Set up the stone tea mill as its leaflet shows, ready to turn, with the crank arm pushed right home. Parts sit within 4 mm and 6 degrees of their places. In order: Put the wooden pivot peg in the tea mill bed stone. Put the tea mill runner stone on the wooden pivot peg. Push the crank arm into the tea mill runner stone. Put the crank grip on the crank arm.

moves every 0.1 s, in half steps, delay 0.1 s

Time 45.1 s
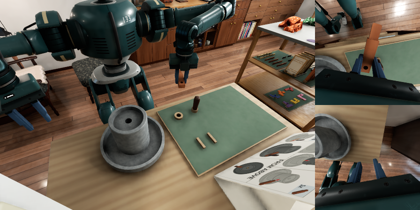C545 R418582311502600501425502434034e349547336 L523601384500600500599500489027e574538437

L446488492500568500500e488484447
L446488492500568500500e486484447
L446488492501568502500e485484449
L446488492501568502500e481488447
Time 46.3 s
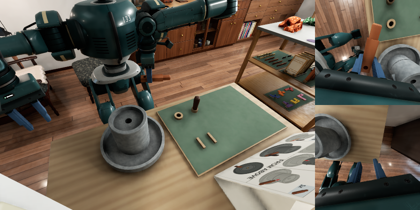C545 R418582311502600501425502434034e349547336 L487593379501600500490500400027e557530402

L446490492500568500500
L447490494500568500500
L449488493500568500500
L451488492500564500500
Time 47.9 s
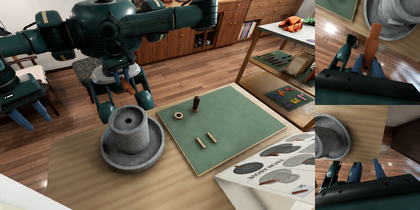C545 R418582311502600501425502434034e349547336 L460596372500600500419500442027e535534382

L447548460501502502500
L463538463
L486524469
L503512476
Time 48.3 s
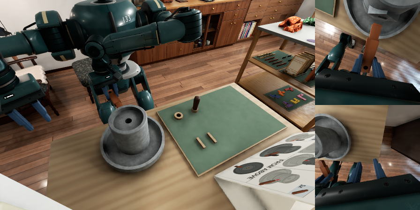C545 R418582311502600501425502434034e349547336 L449607363500600501418500443027e523541375

hold
L503500496
hold
hold
L502498499
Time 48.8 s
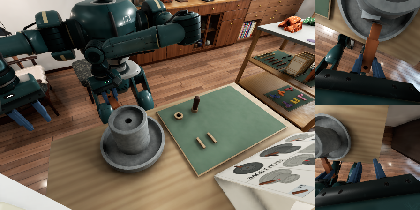C545 R418582311502600501425502434034e349547336 L450608361500600500418500443027e524541375

L503498496499500498500
L503500494
L503500494
L504500495
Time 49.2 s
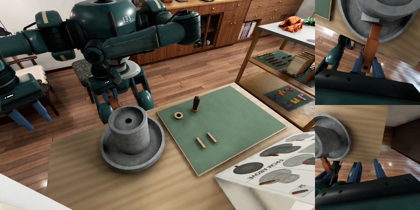C545 R418582311502600501425502434034e349547336 L450607360500600500418501443027e524541375

L505500493498500501500
L506500490
L509500486
L513500482
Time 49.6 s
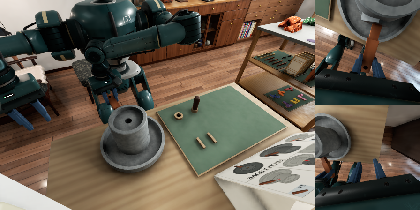C545 R418582311502600501425502434034e349547336 L451607359500600500418500443027e524541375

L513500482
L501500497
hold
hold
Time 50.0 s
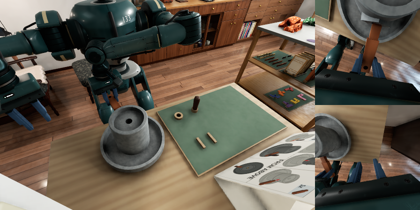C545 R418582311502600501425502434034e349547336 L451607359500600500418500443027e524541375

L502500499500500500500
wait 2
L503500496
L503500494499498498500
L504500491
L508500489
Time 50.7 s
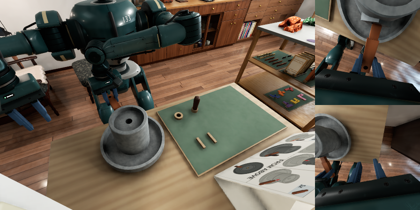C545 R418582311502600501425502434034e349547336 L451607359500600500418500443027e524541375

L510500486
L513500482
L501500497500500500500
L501502497497500499500
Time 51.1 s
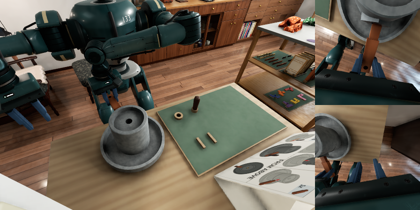C545 R418582311502600501425502434034e349547336 L451607359500600501418500443027e524541375

hold
hold
hold
hold
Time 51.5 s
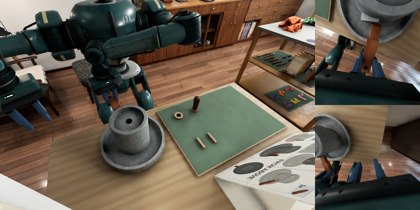C545 R418582311502600501425502434034e349547336 L451607359500600500418500443027e524541375

hold
L502498499
L500498500499500498500
L500500500499498498500
L500504500
hold
L501504497
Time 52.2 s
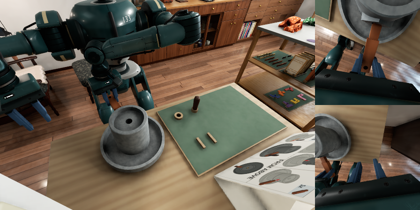C545 R418582311502600501425502434034e349547336 L451608359501600500418500442027e524541375

L503502496
L504500495
L504498495
L505498493
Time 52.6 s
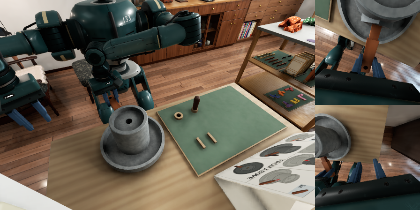C545 R418582311502600501425502434034e349547336 L451608359500600500418500442027e524542375

L506498490
L508498489
L506498490
L506498490
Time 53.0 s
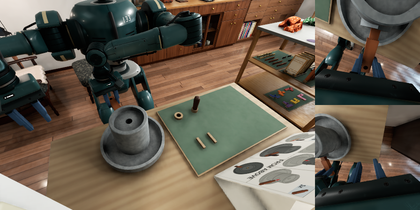C545 R418582311502600501425502434034e349547336 L453608357500600500418500442027e525542375

L506498490
L506498490
L506498490497500499500
L506498490
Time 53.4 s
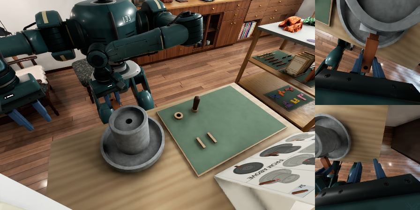C545 R418582311502600501425502434034e349547336 L454608355500600500419500442027e526542375

L507498492
L507496492
L507496492
L504498491
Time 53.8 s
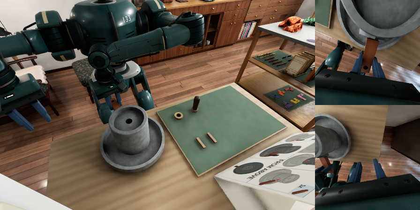C545 R418582311502600501425502434034e349547336 L455608353500600500418500442027e527542376

L505498493
L503498494
L505498493
L506498490
hold
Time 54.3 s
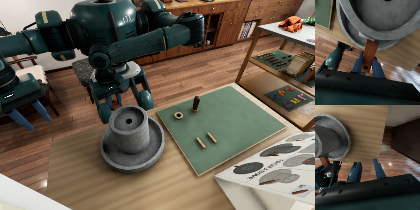C545 R418582311502600501425502434034e349547336 L455608353500600501418500443027e527542376

L500498500500500500500
L499498498497500499500
hold
hold
L501498497
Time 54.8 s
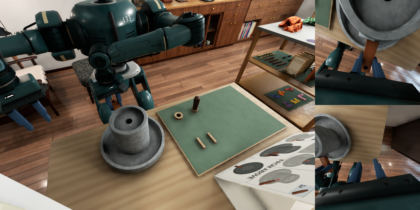C545 R418582311502600501425502434034e349547336 L455608353500600500418500442027e527542376

hold
L501500497499498498523
hold
L500500500497500499500
hold
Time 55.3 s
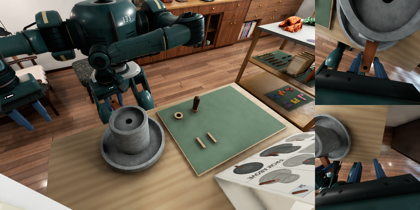C545 R418582311502600501425502434034e349547336 L456608352500600500419500442045e527542376

L501498502
L500484500
L503466501
L521440505
